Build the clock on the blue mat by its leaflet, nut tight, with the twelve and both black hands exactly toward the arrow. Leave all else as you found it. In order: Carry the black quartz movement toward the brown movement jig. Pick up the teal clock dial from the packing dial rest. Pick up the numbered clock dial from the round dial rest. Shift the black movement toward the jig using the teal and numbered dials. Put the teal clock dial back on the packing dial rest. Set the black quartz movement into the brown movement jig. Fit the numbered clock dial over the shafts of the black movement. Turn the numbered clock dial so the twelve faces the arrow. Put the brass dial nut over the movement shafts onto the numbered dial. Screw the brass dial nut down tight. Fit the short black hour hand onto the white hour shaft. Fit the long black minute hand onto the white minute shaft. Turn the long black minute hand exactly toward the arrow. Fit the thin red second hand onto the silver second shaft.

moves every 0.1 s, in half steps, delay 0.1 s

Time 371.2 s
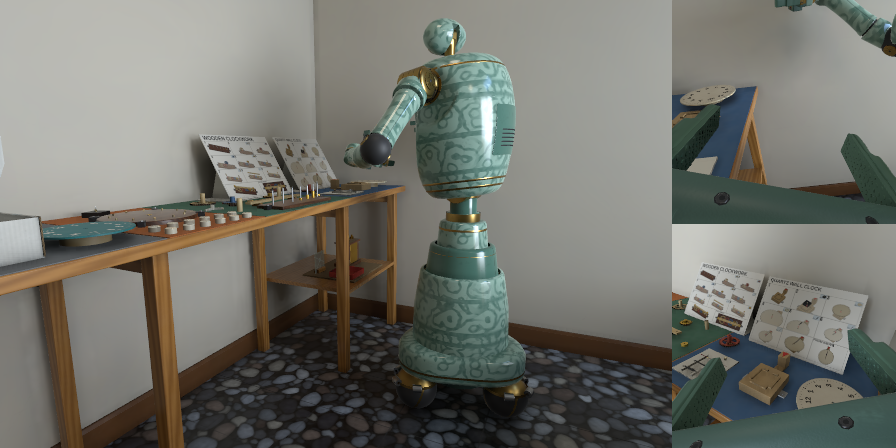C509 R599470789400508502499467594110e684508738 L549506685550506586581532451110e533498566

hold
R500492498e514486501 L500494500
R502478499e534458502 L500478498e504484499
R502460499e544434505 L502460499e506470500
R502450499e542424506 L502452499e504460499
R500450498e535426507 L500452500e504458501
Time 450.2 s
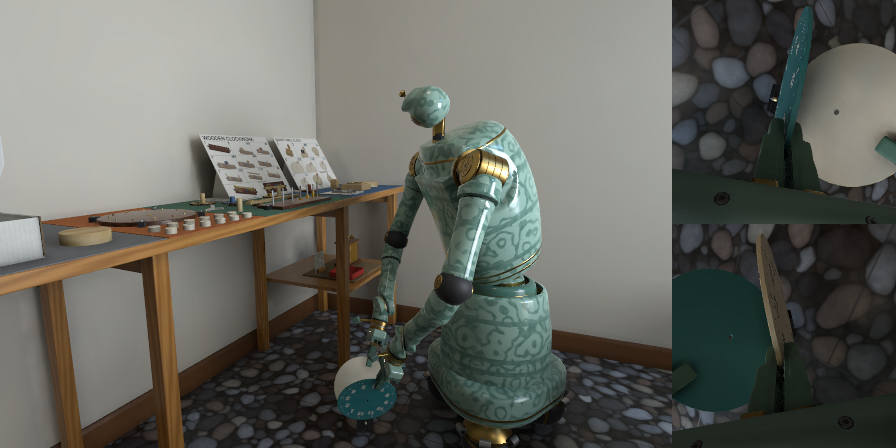C509 R528688601470588465489534594003e563587667 L533688568462588529488464593003e578586508

R505460495 L503462505
R505448495 L503452503506502500500
R505438497 L505440503
R505430495 L505432503
R505424495 L505428503
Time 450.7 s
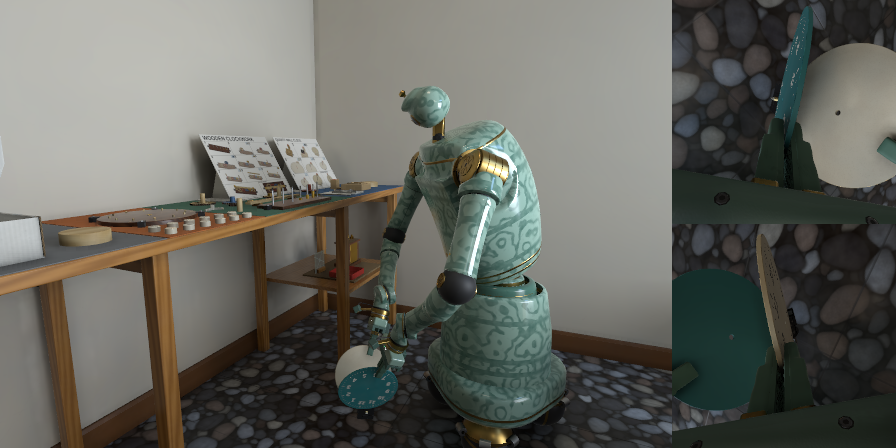C509 R529673601470589465489533594003e561584677 L534673567462588529489465593003e577582498

R505424495 L505426503
R505424495 L505424503
R507426496 L505424503
R507426496 L505426503
R505428495 L505428503
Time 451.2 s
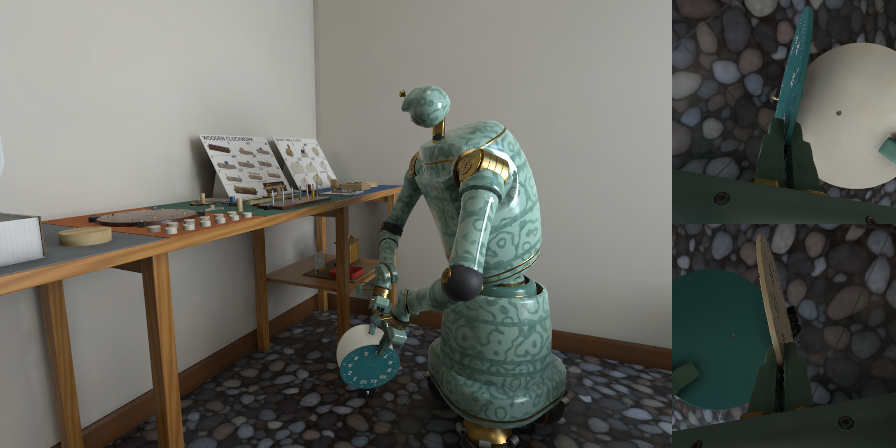C509 R530655600470588465489534594003e560580685 L535655567462588529489465593003e577576488

R505436495 L505434503
R505446495 L503444503
R505460497 L503458505
R503472497 L503470505
R503484497
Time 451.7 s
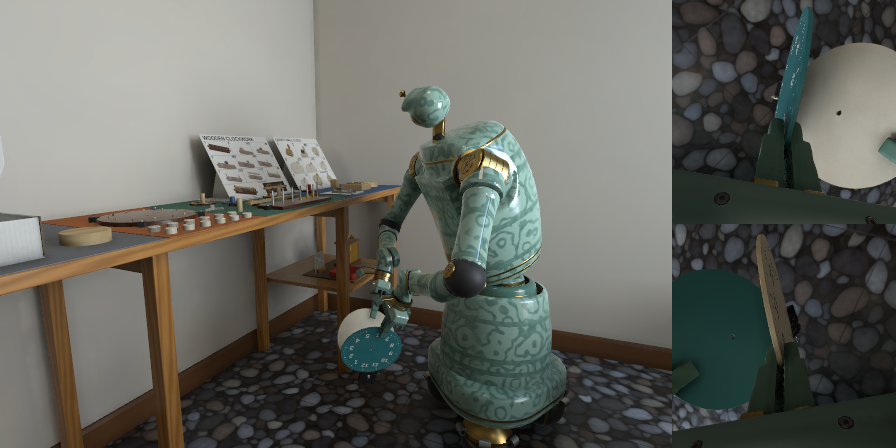C509 R531643600470588465489534593003e559578689 L537643567462588529489464593003e577573484

R501492496
L499496504
hold
L501496504
hold
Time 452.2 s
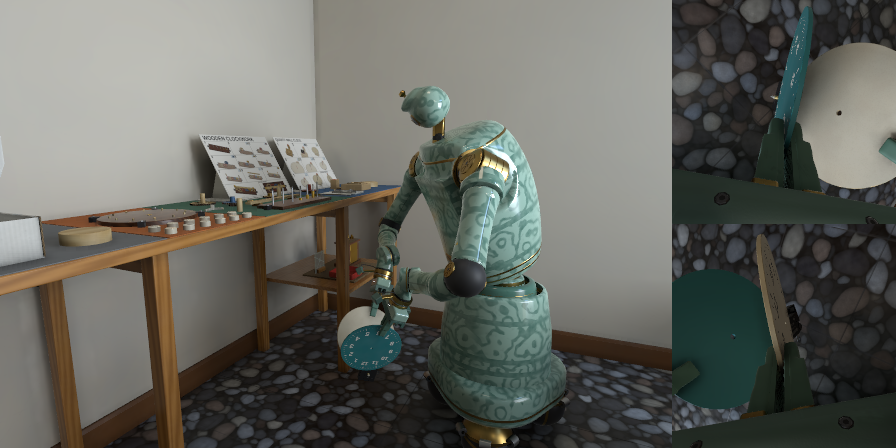C509 R531642600469588464489534593003e559577689 L536642567462588529489464593003e577572484

R503496497 L501496504
R501490496 L501490504e511496499
R501482496e501480502 L499480504e513486499
R501472496496498501500e503470503 L499470504505500503500e512474501
R503466497e506462501 L501464504e510464500
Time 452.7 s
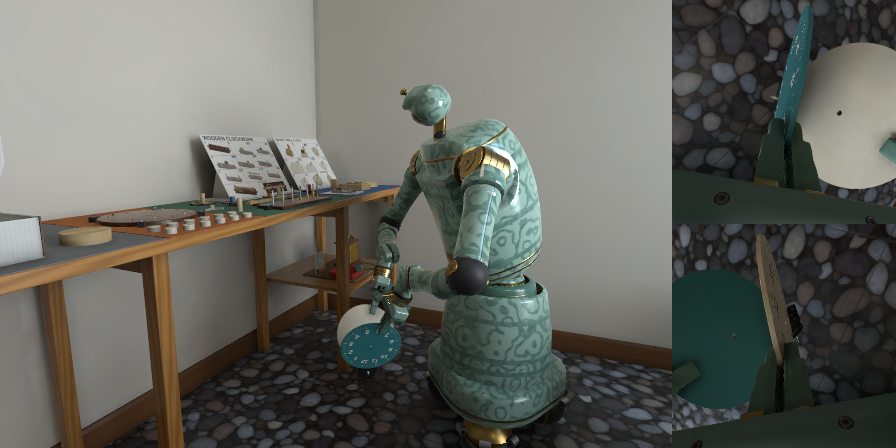C509 R531639600469588464489534593003e559574689 L536639567462588529489464593003e579570484

R503458497e506454501 L501456504e512458501
R503452497e506450501 L499450504e510452500
R503444497e503448503 L499444504e509450498
R503450497e503450503 L501448504e508452500
R503458497e506452501 L501454504e510454500
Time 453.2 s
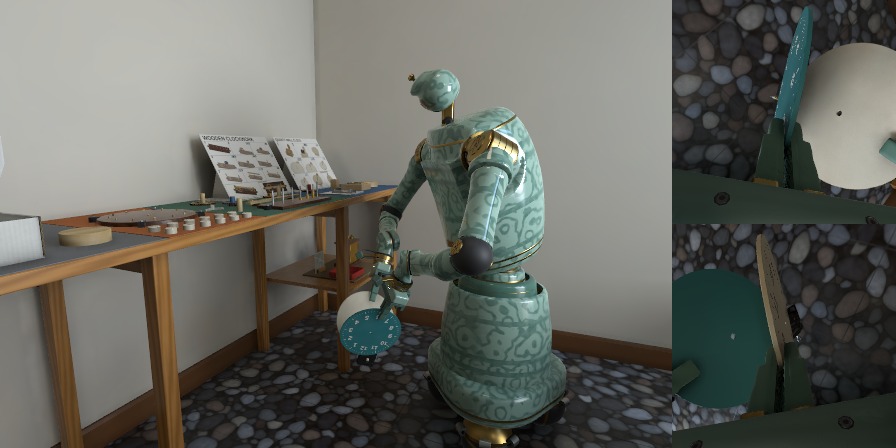C509 R531625600469588464489534593003e561561689 L536625567461587529489464593003e581557485

R503460495494498500500e506452500 L501458504e510454502
R503456495e506452500 L499456504e508452502
R503456497e504452499 L501454504e508452500
R503458497e504452499 L501456504e510454500
R503460495e505454497 L501458504e510454502
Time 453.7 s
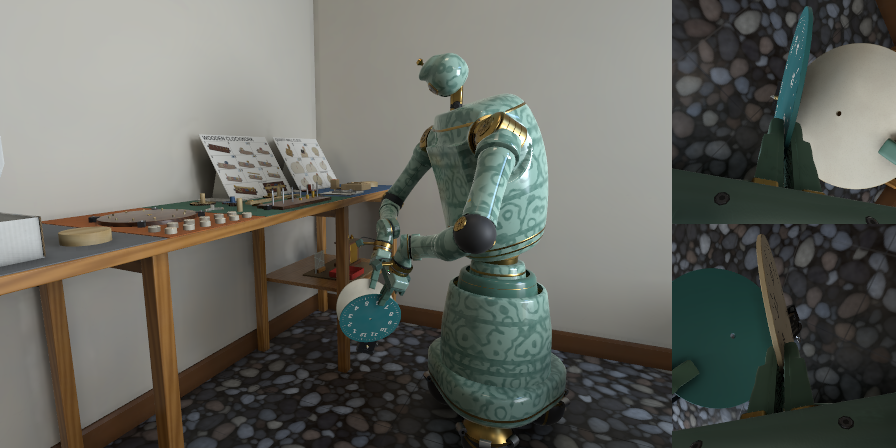C509 R531614600468588464488534593003e562549688 L536614567461587529489464593003e583545486

R503462495e507454498 L501460504e508454502
R503462495e507454498 L503460505e508454502
R503456497e504452499 L503456505e508452502
R503456497e506452500 L503456505e510454502
R503460497e506452500 L501458504e510454502
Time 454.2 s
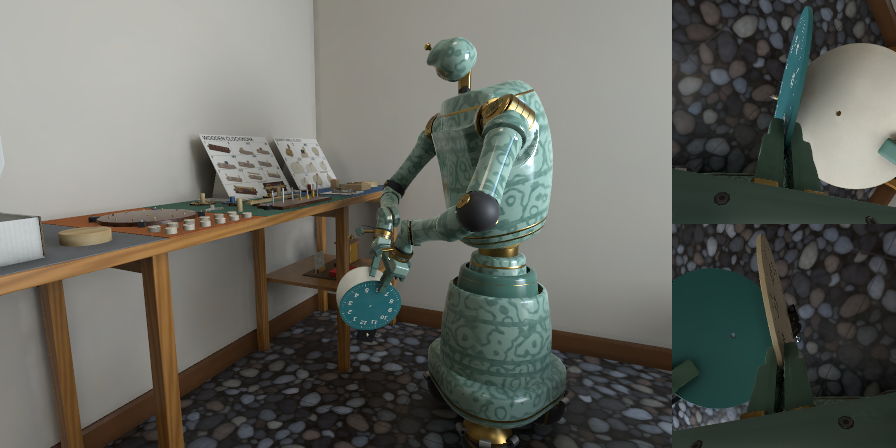C509 R531604600468588464488534593003e563536688 L536604566461587529489464593003e584532487

R505458495e505452497 L501456504e508452502
R503458495e505452497 L501458504e507452504
R503458497e507452498 L501456504e507452504
R505458497e506452500 L503456505e508452502
R505456497e504452499 L503456505e508454502
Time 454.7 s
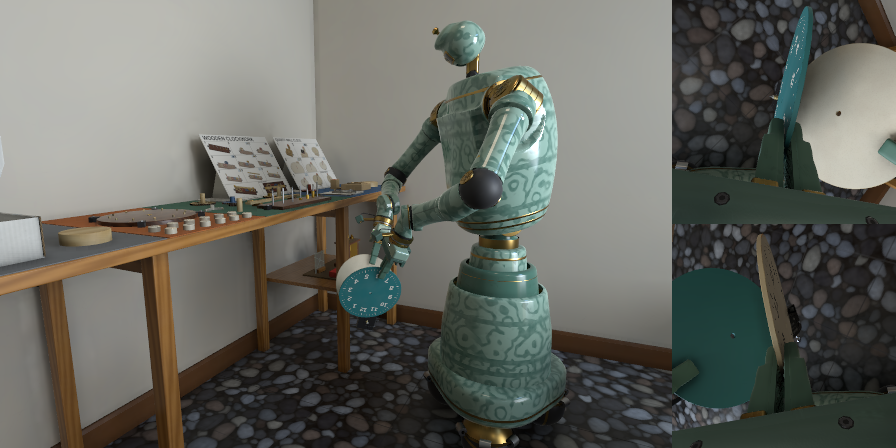C509 R531593600468588464488534593003e565523687 L536593567461588529489464593003e586519488

R503460495e505454497 L501460504e507456504
R503460495e505454497 L501458504e507456504
R503460495497498497500e505454497 L501458504e507456504
R503460497e505454497 L502460507e507456504
R505460497e506452500 L503460505e507454504
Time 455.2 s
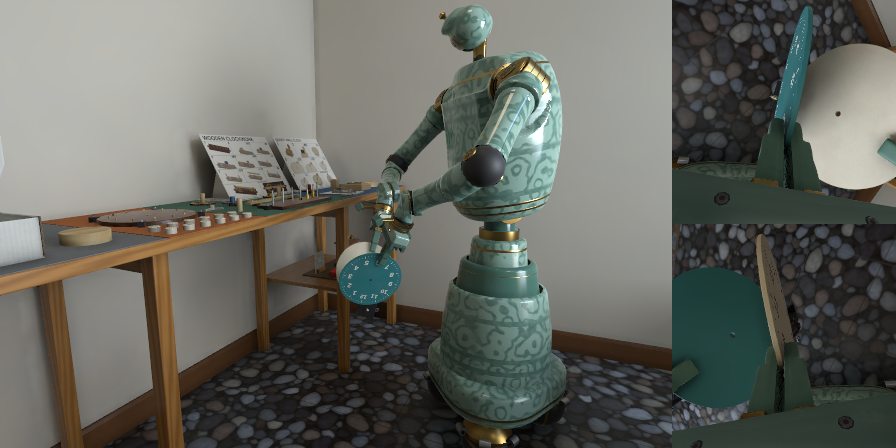C509 R531581600469588464488534593003e566511685 L536582567461588529489464593003e587507490

R505458497e506450500 L501456504e508452502
R505458495e505450497 L501456504e507452504
R503464495e505454495 L501464504e507456506
R503474497e505460495 L501472504e507462506
R505484497e505474497 L503482505e505476503
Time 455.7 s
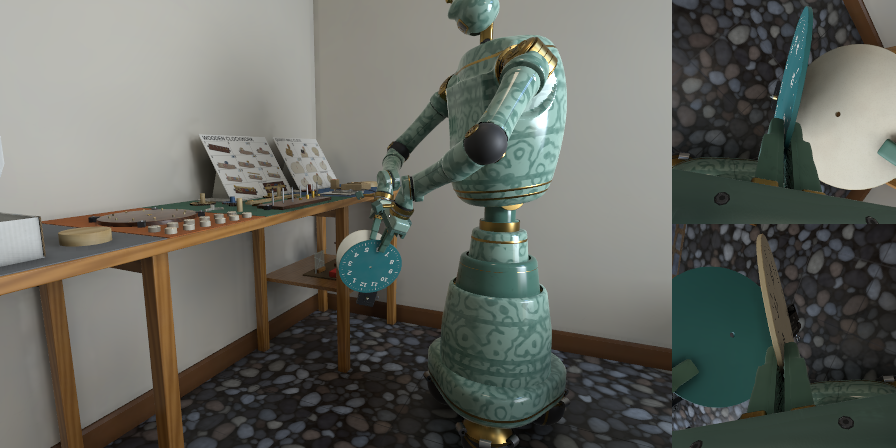C509 R531573600469588464488534593003e567498684 L536573567461588529489464593003e588495491

Re502488500 L503490505504500499500e504490501
R503496495494500499500
R501496496494500499500
hold
hold
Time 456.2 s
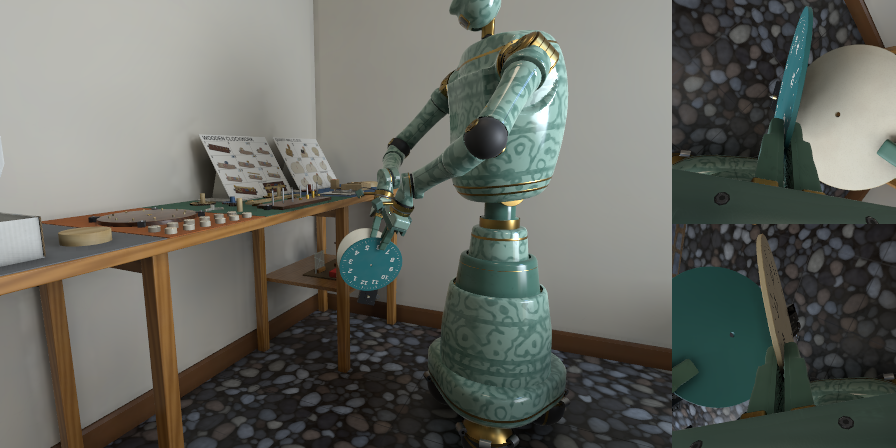C509 R531572600470588464489534593003e567497684 L536572567462588529488465593003e588494492

R501476496495498497500 L499474504506502500500
R497452497 L495450503507504498500
R495428497497496497500 L491426504507504498500
R493410496497494497500 L493410504
R493400496495494497500 L491400504506504500500
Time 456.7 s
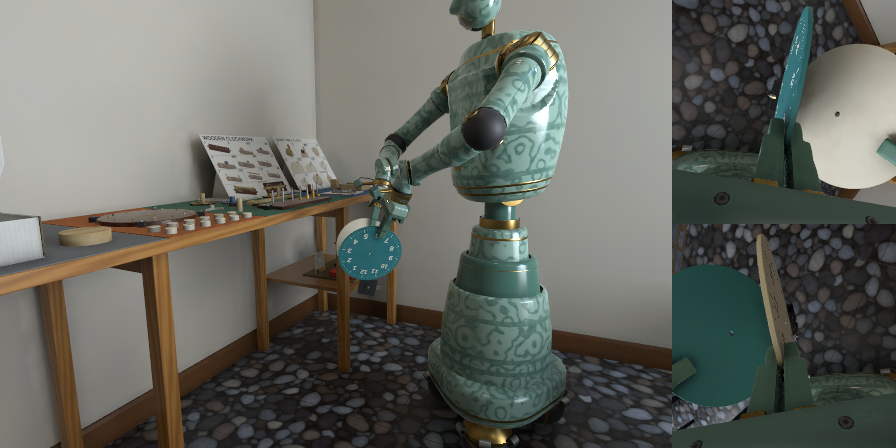C509 R530559600472589464488533593003e563491687 L535559566464589530489464593003e585487488

R493396496 L491396504507504498500
R490396498495496497500 L487394503507504498500
R488396497495494497500 L485392502506504500500
R484398498494496499500 L481394503
R480400497496498501500 L478396505505502505500
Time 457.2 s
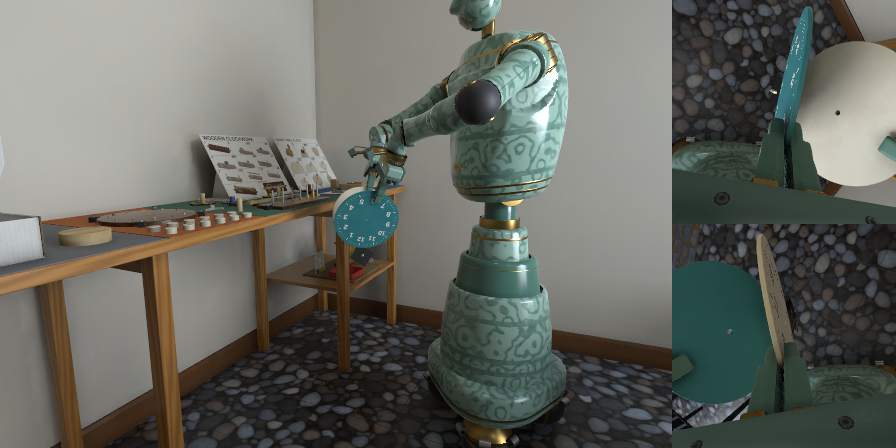C509 R526532600474589463486534593003e555477690 L532531566467589531491465593003e579472483

R474402498495498503500 L472400505
R466404496495498505500 L464402503505500505500
R457408498495498505500 L456408503504500507500
R451412498493498504500 L448412503504502507500
R443418498493498504500 L441418504504502507500
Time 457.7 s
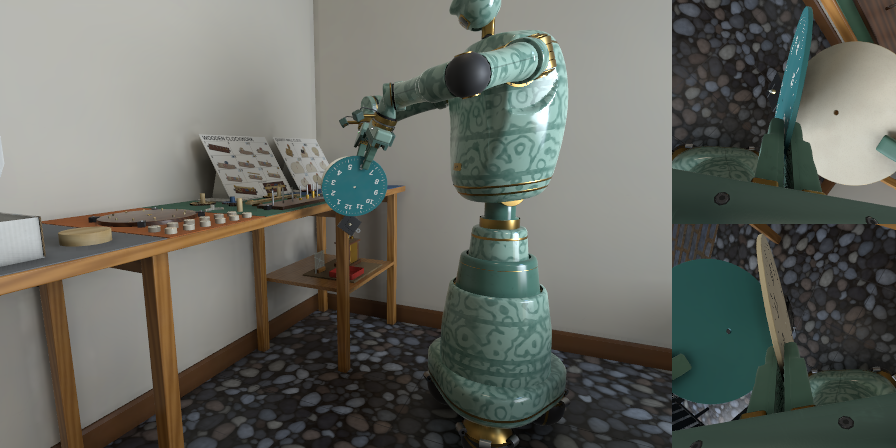C509 R516507600471588463484534593003e549463690 L522507566463588530493465593003e573459483

R437424497495500505500 L435422504504500507500
R435434496495500505500 L433432504505500505500
R439442497495498505500 L435440502505500505500
R451456498495498505500 L450454504504500507500
R466468498495500505500 L466466504
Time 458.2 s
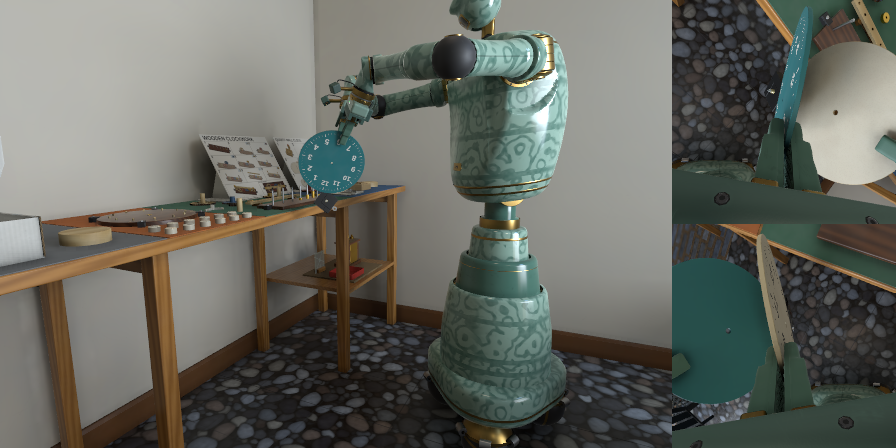C509 R499491600467587463483533593003e546455686 L505491566459586530494465593003e567451489

R484480496 L483480504
hold
hold
hold
R484492498493498502500 L483494502505502505500
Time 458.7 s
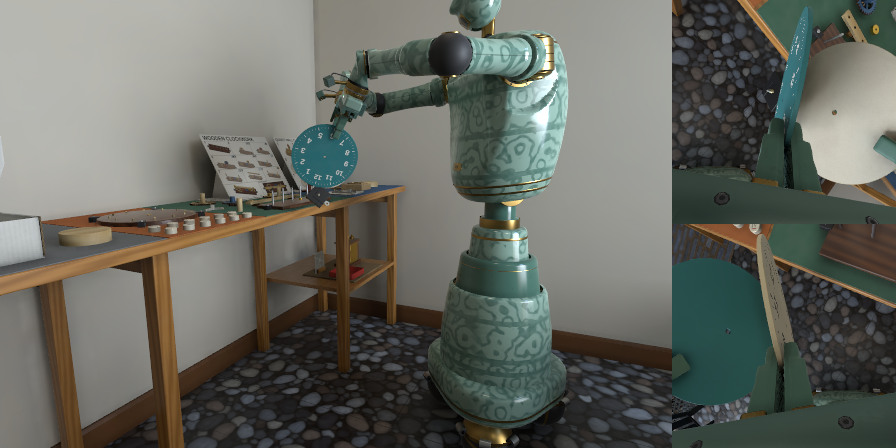C509 R497489600466586463483533593003e545454686 L503489566458586530495465593003e566450490

R465486499492498506500 L464490503504502509500
R449484499494498509500 L447488507504502509500
R436484498494498509500 L436486509503500511500
R430488499494498509500 L430492507503500511500
R428494498493498511500 L428500507503502511500
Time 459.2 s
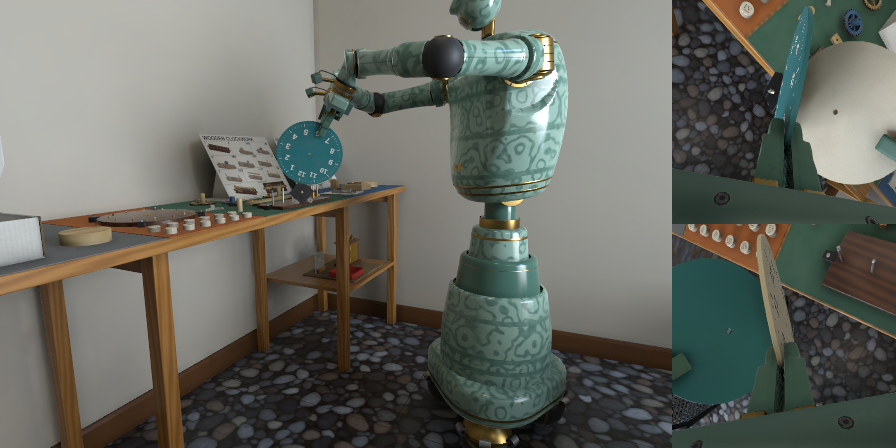C509 R481487601460583462480533592003e543454681 L487487567452582529498465594003e562451496

R428502498493498511500 L428508507503502511500
R430510499491500510500 L430512507503502511500
R438516499493500511500 L438518509503502511500
R447516499493498511500 L449520508503502511500
R461514499493498511500 L461516507504502509500
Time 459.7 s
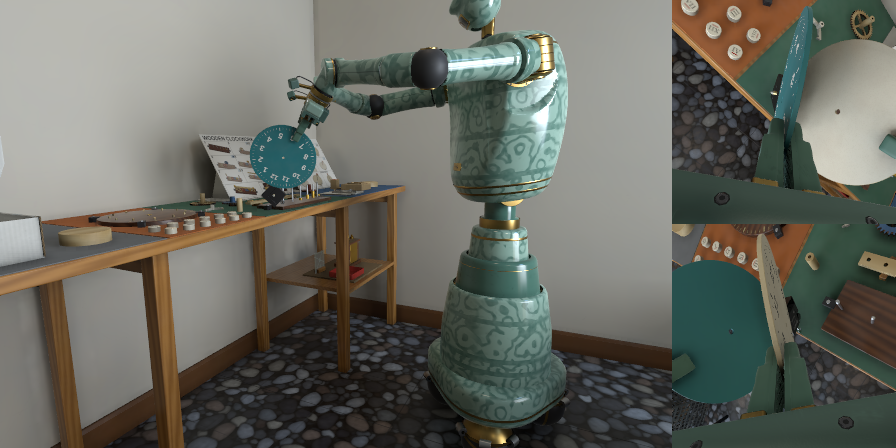C509 R466490602454579461477532592003e542458674 L471491568445579528501467594003e558455507

R476510498 L476512506504502507500
R490504498495498505500 L490504506505502505500
L499498506
L501496504
hold
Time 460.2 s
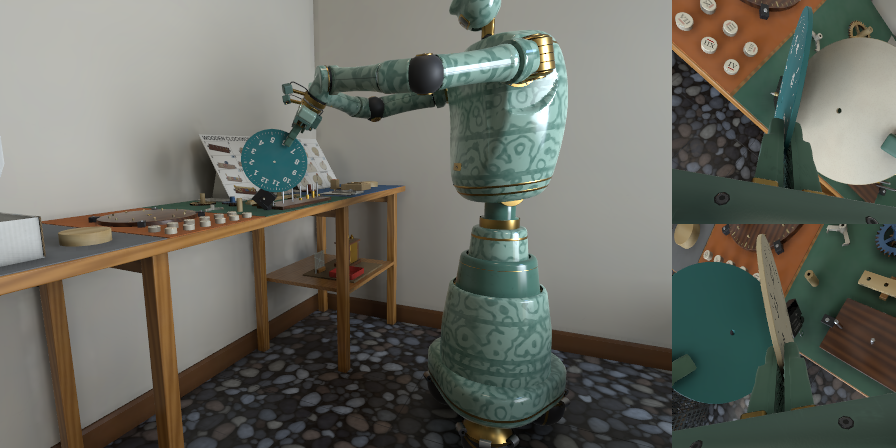C509 R462492602451577460476532592003e542459673 L468493568443577528502467594003e557456509

hold
hold
R501502494 L503500505
R500508494 L501504504
R497514495 L499506504
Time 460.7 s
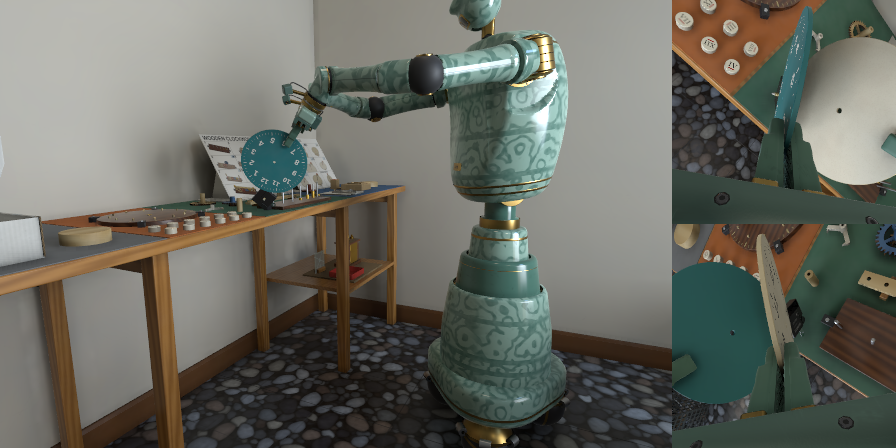C509 R462494602451577460476531592003e542460672 L467495568443577528501467594003e557456509

R495514495 L495506505506502501500
R491508494 L491506504
R487504493 L487504503505502503500
R485504492494498500500 L483504502
R484506492 L483506502
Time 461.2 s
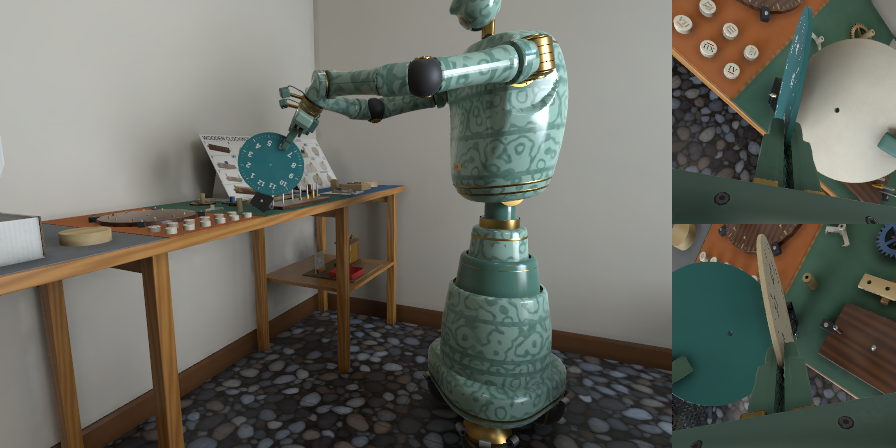C509 R458496602450577460476531592003e541461669 L464496568442576528502467594003e557457512

R484506492 L483508504503502503500
R485506492494498500500 L483508502
R485508492 L485508502
R487508495 L487508503
R489506493496498501500 L489508503
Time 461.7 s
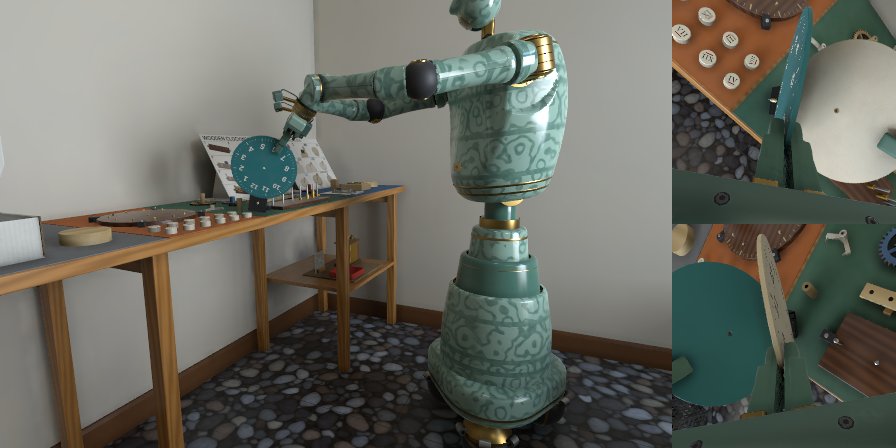C509 R453499601450577460476532592003e541461664 L459499567441576528502467594003e555458517

R493504494 L491506504
R498500493
hold
hold
R501498502 L502500499
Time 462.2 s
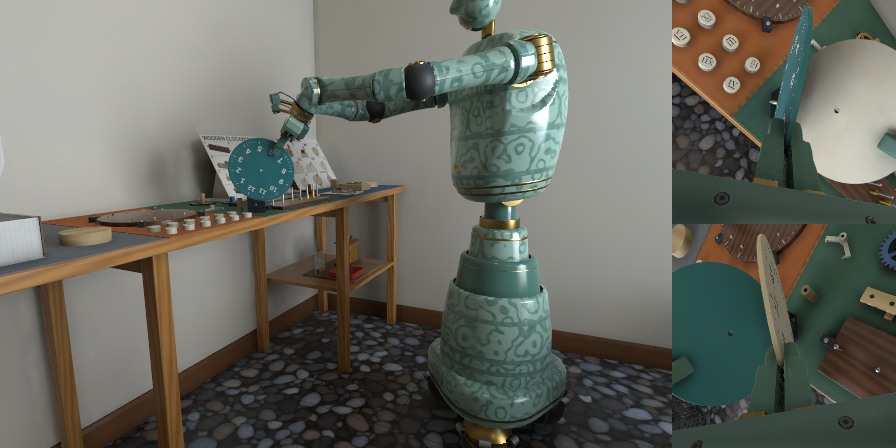C509 R452500601449577461476531592003e540461663 L458500567441576527502467594003e555459518

R500500508 L504500493
R499500512 L503500486
R499500514 L504500484
R495498511498504500500 L500498485502496500500
R492496508498508500500 L494498492502492499500
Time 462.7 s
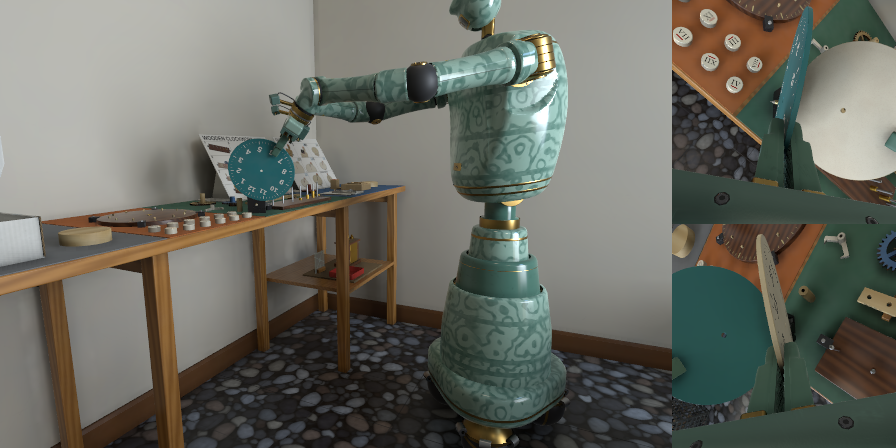C509 R451500604449576459477534591003e541462664 L458500564441575529501464593003e556460515

R489496501499512498500 L490498498502488499500
R490498500497512497500 L489498501502486499500
R491500496499512498500 L489498503502488499500
R490502498500512500500 L491500504502490499500
R495500497500508500500 L494498500500492500500
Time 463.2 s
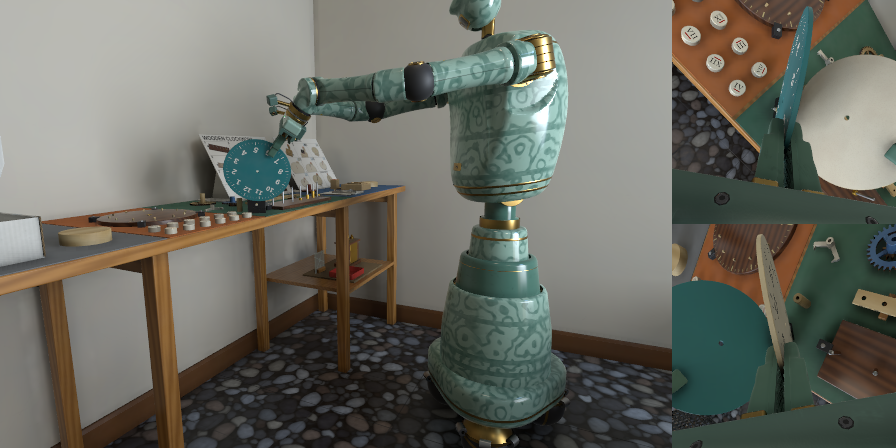C509 R448500604447576463487536592003e540461660 L455501564440576525491462592003e555458521

R497498497 L496498501500496500500
R498498500500502500500
hold
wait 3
R502496500
R504496501 L504498501
